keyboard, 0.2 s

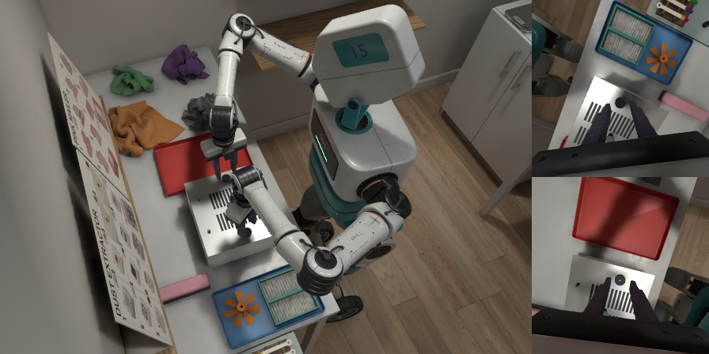R -92 1214 817, 0 100 0, 89 0 45, 43. L -19 1214 621, 0 100 0, -57 0 -82, 43. Base. Camera 1386, 3 84 55, 100 -3 0

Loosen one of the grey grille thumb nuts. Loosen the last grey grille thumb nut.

R> a1 f18 s1 L> f19
